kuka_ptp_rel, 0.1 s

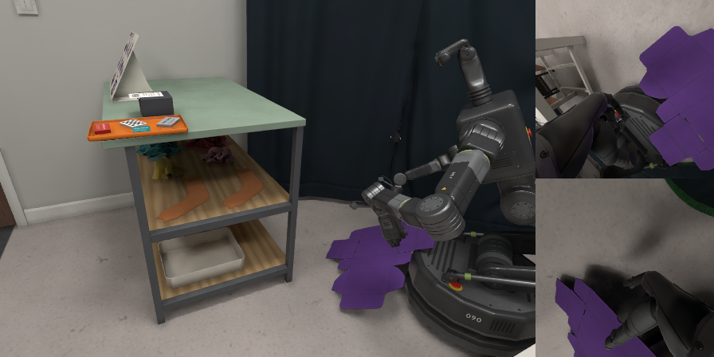R joints 37 39 -41 75 65 -50 108, 465 -224 205, 14 85 -51, -11 -50 -86, 96, tips 15 -12 123, 24 101 126, 6 106 125, -10 40 66, -22 39 60. L joints 45 68 -48 119 -92 85 -47, 321 232 427, -32 -80 -51, 39 -60 70, 39, tips 15 -9 116, 15 -84 117, 6 -43 74, -10 -40 66, -21 -39 60. Torso joints 6. Base. Camera 198 1359 1148, 49 -75 -44, -83 -55 2

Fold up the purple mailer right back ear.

R: PTP_REL {A1 0.06, A2 0.06, A3 -0.18, A4 -0.44, A5 2.58, A6 -2.28, A7 2.86}
L: PTP_REL {A1 -0.03, A2 -0.05, A3 -0.04, A4 -0.08, A5 -0.04, A6 -0.01, A7 -0.03}
L: GRIP(39.6)
